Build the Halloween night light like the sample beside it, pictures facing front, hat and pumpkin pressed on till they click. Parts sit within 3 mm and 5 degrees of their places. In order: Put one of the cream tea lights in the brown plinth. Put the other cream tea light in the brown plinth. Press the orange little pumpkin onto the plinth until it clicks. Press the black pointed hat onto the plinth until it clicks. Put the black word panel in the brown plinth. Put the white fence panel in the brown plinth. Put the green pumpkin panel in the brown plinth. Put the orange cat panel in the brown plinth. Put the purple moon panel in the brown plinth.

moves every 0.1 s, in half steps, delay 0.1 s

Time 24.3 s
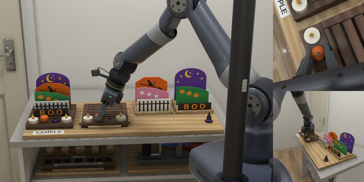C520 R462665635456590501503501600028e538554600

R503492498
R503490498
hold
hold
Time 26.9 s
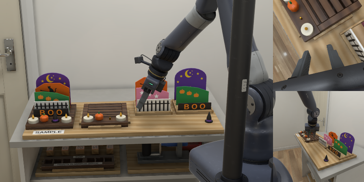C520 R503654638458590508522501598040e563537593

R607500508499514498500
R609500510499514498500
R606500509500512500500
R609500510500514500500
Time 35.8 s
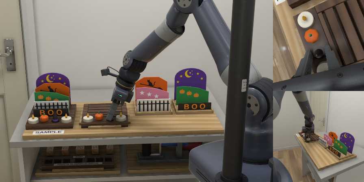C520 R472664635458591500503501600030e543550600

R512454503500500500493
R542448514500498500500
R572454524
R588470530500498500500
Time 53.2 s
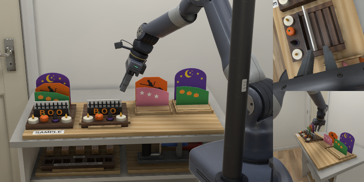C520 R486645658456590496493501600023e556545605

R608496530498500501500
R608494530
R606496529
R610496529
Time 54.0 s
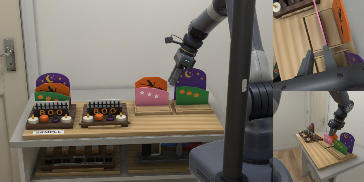C520 R532643671455589496493501600023e577541608

R577502521500500500500
R552510514
R530516508
R512512503
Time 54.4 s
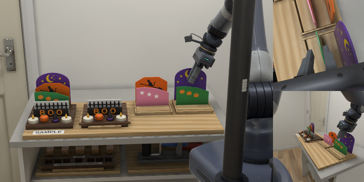C520 R550644676455589496493501600023e584542611

hold
hold
hold
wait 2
R499500498
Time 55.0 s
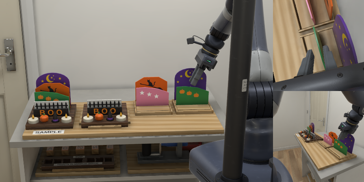C520 R551645677455589496493501600023e584542612

R498500497
hold
hold
hold
R516510501
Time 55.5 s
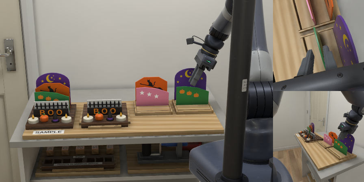C520 R551646677455589496493501600023e584542612

R528522504
R530530503
R524530502
R513528501
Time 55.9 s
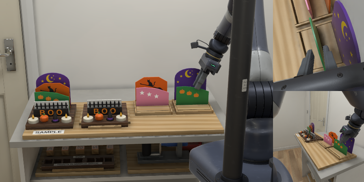C520 R556651677455589496493501600023e586544615

R504524499
R502514499
R502506499
R500502497
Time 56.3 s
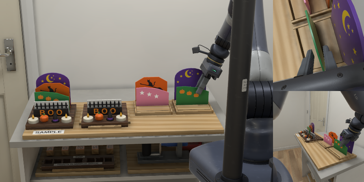C520 R557655678455589496493501600023e586546618

hold
hold
R502500499500500500477
hold
hold
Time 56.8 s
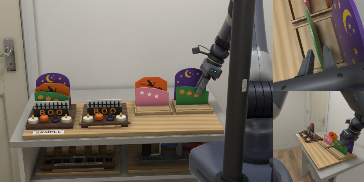C520 R557655678455589496493501600018e586546618

hold
hold
hold
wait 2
R502480499
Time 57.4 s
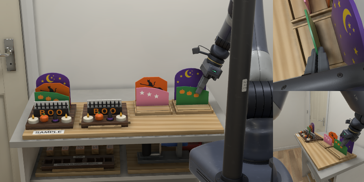C520 R557655678455589496493501600003e586546618

R499458498
R493434498
R485416496
R467410492
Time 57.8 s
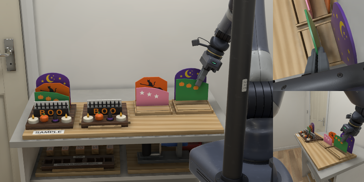C520 R556645677456589496493501600003e586543613

R443414487
R421438483
R406462479
R396486477
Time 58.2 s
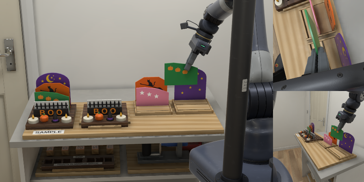C520 R542630674456590496493501600003e583538604

R396502477
R394514476
R396522477501500502500
R399528477
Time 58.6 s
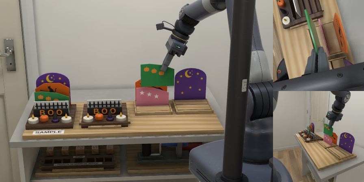C520 R519631669456590496493501600003e574538603

R399530477
R399530477
R402530477
R402530477
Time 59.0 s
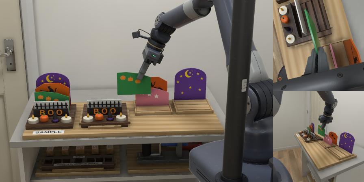C520 R496637664456590496493501600003e564542605

R405530478
R413528479
R429526485
R455524489
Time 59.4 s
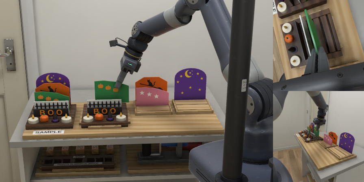C520 R476644660456590496493501600003e552549608

R478522494
R496512498
R502502499
hold
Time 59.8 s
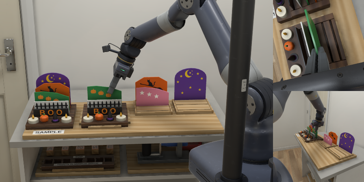C520 R471649659456590496493501600003e547552609

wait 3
R504498499
hold
R504496499
hold
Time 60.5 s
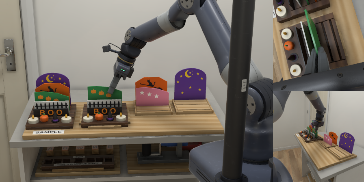C520 R471649659456590496493501600003e547552609

hold
hold
R500502497
R499504498
R499506498
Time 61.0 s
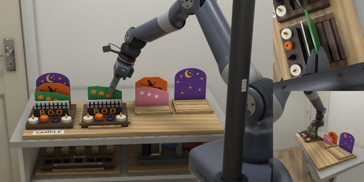C520 R471649659456590496493501600003e547552609

R502508499
R503512498
R503512498
R502512499
